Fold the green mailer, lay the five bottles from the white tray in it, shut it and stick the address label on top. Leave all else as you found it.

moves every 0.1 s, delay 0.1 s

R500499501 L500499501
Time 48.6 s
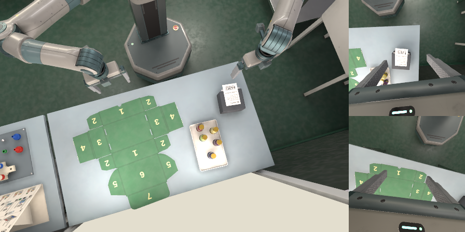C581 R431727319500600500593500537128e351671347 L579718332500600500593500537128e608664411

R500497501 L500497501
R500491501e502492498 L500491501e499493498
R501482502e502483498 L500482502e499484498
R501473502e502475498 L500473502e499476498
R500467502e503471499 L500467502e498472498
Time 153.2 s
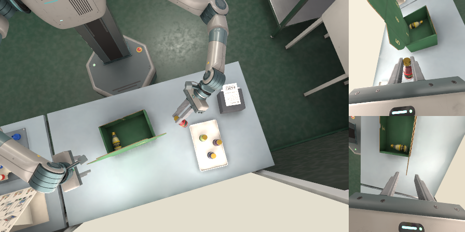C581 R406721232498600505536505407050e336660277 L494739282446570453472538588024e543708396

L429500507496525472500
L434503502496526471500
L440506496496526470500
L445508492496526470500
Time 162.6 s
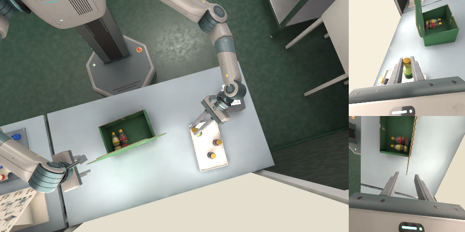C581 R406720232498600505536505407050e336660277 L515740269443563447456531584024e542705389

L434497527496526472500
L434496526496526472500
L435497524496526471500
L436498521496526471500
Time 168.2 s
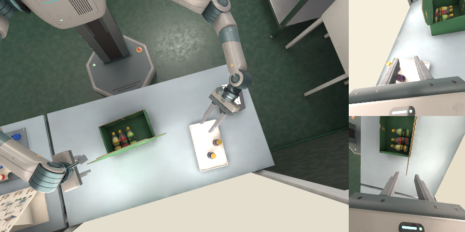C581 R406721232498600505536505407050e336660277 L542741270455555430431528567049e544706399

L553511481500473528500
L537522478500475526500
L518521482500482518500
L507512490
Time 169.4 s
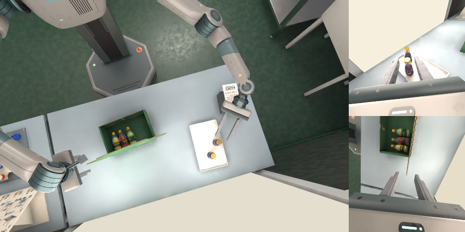C581 R406721232498600505536505407050e336660277 L555755256463542417409500541049e536715385

L492512487
hold
hold
hold
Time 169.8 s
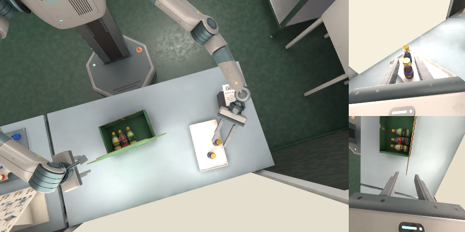C581 R406720232498600505536505407050e336660277 L553758253464542417409501540049e533716381

L498498501500500500460
L498498500500500500460
L498498501500500500462
hold
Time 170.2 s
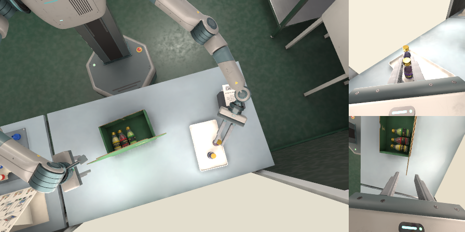C581 R406721232498600505536505407050e336660277 L553758253463542417409500540024e533716381

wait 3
L498498501
L497497501
hold
hold
L498498501
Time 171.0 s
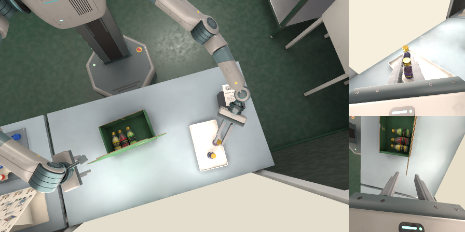C581 R406721232498600505536505407050e336660277 L553758253464542417409500540024e533717382

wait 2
L497473505500505494500
L492450510500511488500
L475444517500518481500
L453458524500522476500
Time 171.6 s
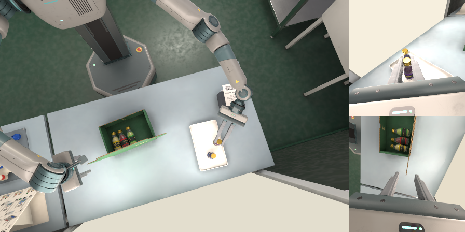C581 R406721232498600505536505407050e336660277 L551748254461545420412508547024e538710385

L436476527499525474500
L428488528499526474500
L425495528499526474500
L425497528500526474500
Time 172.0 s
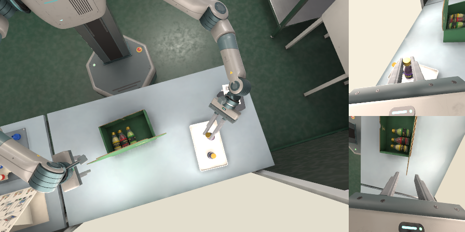C581 R406720232498600505536505407050e336660277 L530740263456558431436533569024e543705394

L425497529500525474500
L426497529500525474500
L426498528500526474500
L427497527500526474500
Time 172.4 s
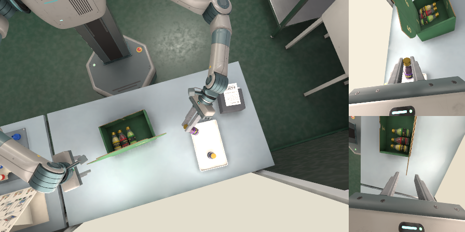C581 R406721232498600505536505407050e336660277 L505740273458572444472548583024e545701395

L429498525500526473500
L432499523500526473500
L437501517499526473500
L443504511499526472500e480491449
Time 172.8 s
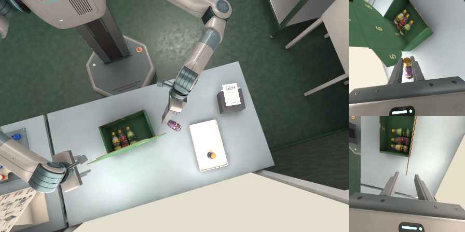C581 R406721232498600505536505407050e336660277 L481740282468584455515551585024e542698384

L449507505500526472500e476490445
L454509501500526472500
L458510497500526472500
L461511494499526472500
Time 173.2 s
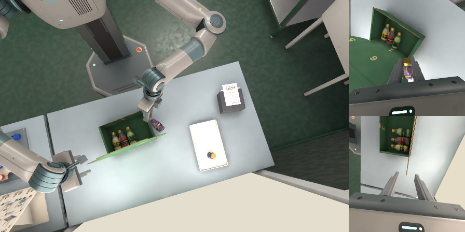C581 R406721232498600505536505407050e336660277 L464743283485591462556539573024e532695365

L462514493499526472500
L463519492499526472500
L466531491500524474500
L472545489500521477500
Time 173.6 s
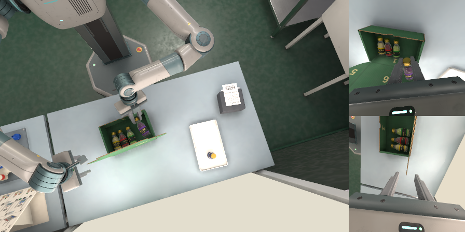C581 R406721232498600505536505407050e336660277 L451749281505593463586515550024e518693347

L483559490500514485500
L493566493499507493500
L499556497
L501541500
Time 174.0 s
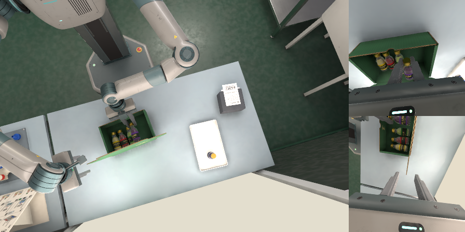C581 R405721232498600505536505407050e336660277 L445769277515591462594499535024e509702343

L500523501
L500513501
hold
L500502501500500500510
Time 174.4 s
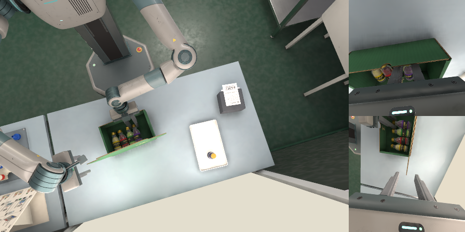C581 R406721232498600505536505407050e336660277 L445778277515591461594500535024e509706344

L500499501500500500507
hold
L500499501
hold
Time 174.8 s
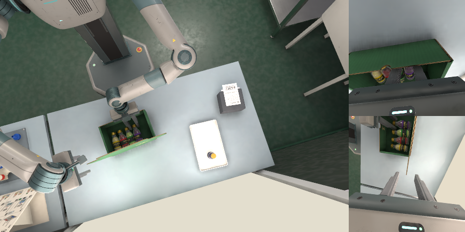C581 R406721232498600505536505407050e336660277 L445778277515591461594500535031e509706344

hold
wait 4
L501500501
hold
hold
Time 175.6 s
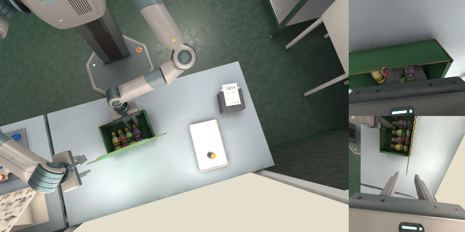C581 R406721232498600505536505407050e336660277 L445779277515591461594500535031e509706344

hold
L498472506499497502500
L497445509499494506500
L502430510498488512500
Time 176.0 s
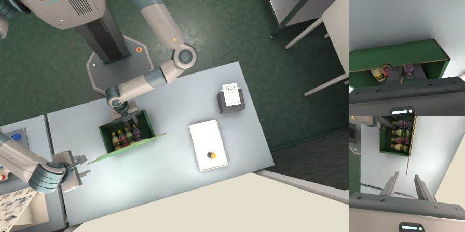C581 R406721232498600505536505407050e336660277 L445771278513591461592503538031e510702344

L510435510498482518504
L520451509498477524500
L529466508497474527508
L534480508497473528500
